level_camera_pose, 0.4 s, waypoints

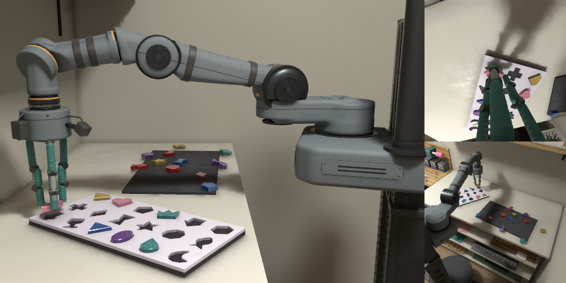R -347 321 923, 1 100 0, -45 1 89, 37. Base. Camera 1197, 0 20 98, 100 0 0
R413580481501600500455501589037 B500500500

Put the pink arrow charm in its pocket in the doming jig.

R413581481501600500455501589028
